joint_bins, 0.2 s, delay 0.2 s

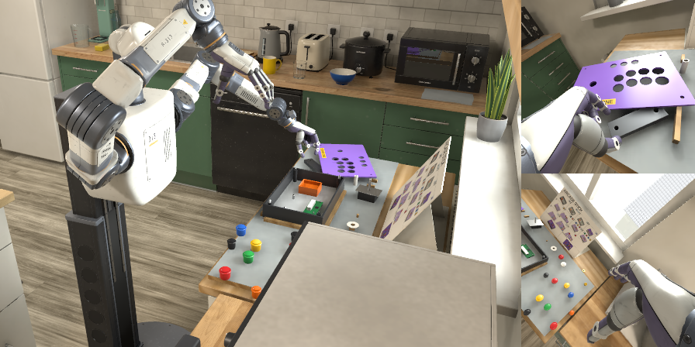R joints 143 40 -86 100 110 -94 51, 421 -120 519, 0 0 -100, 97 26 0, 96, tips 15 -12 123, 21 106 124, 4 106 125, -13 107 122, -28 104 102. L joints 48 104 -78 93 85 -17 46, 435 649 58, 26 -23 -94, -76 -65 -5, 26, tips 15 -18 124, 15 -76 125, 6 -44 74, -10 -40 66, -22 -39 60. Torso joints 701. Camera 796 -1181 897, -26 85 -45, 95 31 2

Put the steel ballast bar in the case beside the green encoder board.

128 128 128 128 128 128 128 255 128 128 128 128 128 128 128 128 128 128 128 128 128 128 128 126 125 126 126 115 132 143 76 128 128 128 128 128 128 128 128 128 128 128 128 128 128 128 128
